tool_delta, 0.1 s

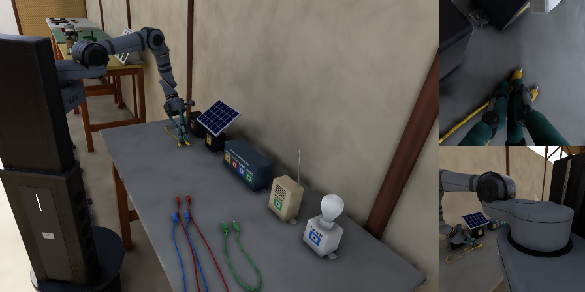R -122 672 1266, 35 76 -55, 41 -65 -64, 8. Base. Camera 690, 3 48 88, 100 -7 0

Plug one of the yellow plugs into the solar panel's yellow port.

R500503498501501499493
